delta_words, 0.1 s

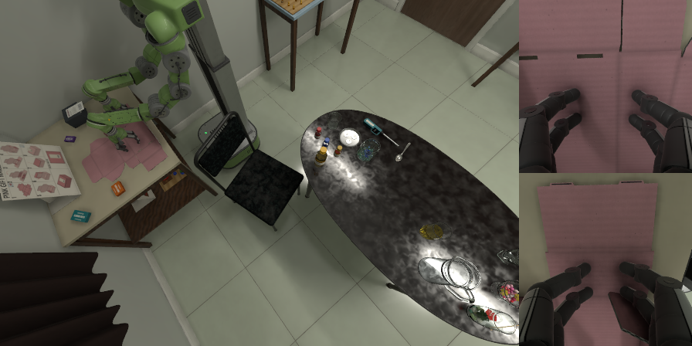R -1011 1065 818, -2 100 -1, 75 2 66, 35, tips 18 -26 147, 18 26 147, -18 27 147, -18 -26 147. L -929 1074 620, 0 100 0, -79 0 -61, 66, tips 19 41 147, 18 -41 147, -18 -40 147, -18 41 147. Base. Camera 1092, -12 93 34, 99 13 0

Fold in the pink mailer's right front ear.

R right 14 down 4 near 29 tipaway 6 tipright 7 open 1t500500500i500500500m500497499r500500500 L right 3 down 14 away 2 tipaway 0 open 4t500500500i500497501m500495501r500508501 B500500500
